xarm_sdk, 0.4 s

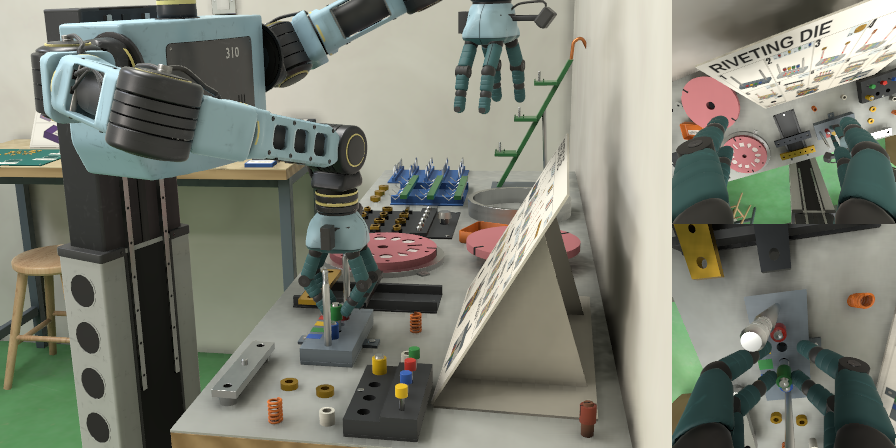R 368 -51 880, 0 0 -100, 97 24 0, 25, tips 19 -20 131, 19 21 131, -19 15 131, -19 -15 130. L 508 151 1150, 0 0 -100, 0 -100 0, 112, tips 19 66 131, 19 -66 131, -19 -66 131, -19 66 131. Base. Camera 1009 -1029 1302, -53 81 -25, 84 54 -4
right.set_servo_cartesian([368.2, -51.1, 880.4, -179.8, 0.0, 104.1])
right.set_gripper_position(191)
right.move_thumb(18.6, -20.3, 131.3)
right.move_index(18.6, 21.1, 131.3)
right.move_middle(-18.6, 14.7, 130.6)
right.move_ring(-18.6, -14.9, 129.9)
left.set_servo_cartesian([508.2, 150.6, 1149.6, -180.0, 0.1, 0.0])
left.set_gripper_position(850)
left.move_thumb(18.6, 66.1, 131.0)
left.move_index(18.6, -66.1, 131.0)
left.move_middle(-18.6, -66.1, 131.0)
left.move_ring(-18.6, 66.1, 131.0)
base.move(0.0, 0.0, 0.0)

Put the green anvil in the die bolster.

right.set_servo_cartesian([367.9, -51.5, 872.7, -179.8, 0.0, 104.1])
right.set_gripper_position(195)
right.move_index(18.6, 20.7, 131.4)
right.move_middle(-18.6, 6.3, 127.7)
right.move_ring(-18.6, -6.7, 127.1)
base.move(-0.1, -0.2, 0.0)
